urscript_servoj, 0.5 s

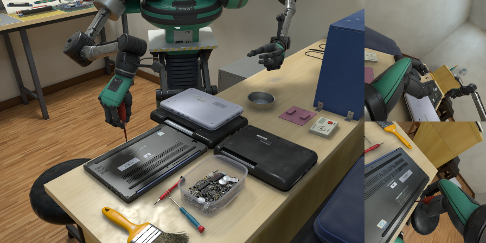R joints 48 36 -40 102 24 -107 75, 530 -234 93, -17 6 -98, 71 -68 -17, 10, tips 16 33 124, 23 59 125, 6 56 125, -10 43 56, -22 42 51. L joints -66 59 31 138 41 22 95, 364 211 207, 37 -93 -2, -93 -36 -3, 42, tips 15 -18 124, 23 -75 126, 6 -75 125, -10 -40 66, -21 -39 60. Torso joints 228. Base. Camera 1373 -137 584, -85 8 -51, 11 99 -2
servoj([0.8352, 0.6357, -0.7061, 1.7742, 0.4249, -1.8683, 1.3040]) # right
rq_move(229) # right
set_thumb([0.016, 0.033, 0.124]) # right
set_index([0.023, 0.059, 0.125]) # right
set_middle([0.006, 0.056, 0.125]) # right
set_ring([-0.010, 0.043, 0.056]) # right
set_little([-0.022, 0.042, 0.051]) # right
servoj([-1.1550, 1.0224, 0.5461, 2.4006, 0.7171, 0.3868, 1.6539]) # left
rq_move(144) # left
set_thumb([0.015, -0.018, 0.124]) # left
set_index([0.023, -0.075, 0.126]) # left
set_middle([0.006, -0.075, 0.125]) # left
set_ring([-0.010, -0.040, 0.066]) # left
set_little([-0.021, -0.039, 0.060]) # left
set_torso([0.228])
set_base([0.000, 0.000, 0.0000])

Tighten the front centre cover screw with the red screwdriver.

servoj([0.8054, 0.8658, -0.7006, 1.8497, 0.8195, -1.3870, 0.3999]) # right
rq_move(253) # right
set_thumb([0.018, 0.049, 0.119]) # right
set_index([0.022, 0.049, 0.122]) # right
set_middle([0.006, 0.053, 0.124]) # right
set_ring([-0.010, 0.044, 0.056]) # right
set_little([-0.021, 0.042, 0.050]) # right
servoj([-1.1548, 1.0230, 0.5452, 2.3994, 0.7171, 0.3877, 1.6541]) # left
rq_move(143) # left
set_thumb([0.015, -0.018, 0.125]) # left
set_ring([-0.010, -0.041, 0.066]) # left
set_base([0.000, 0.000, -0.0001])
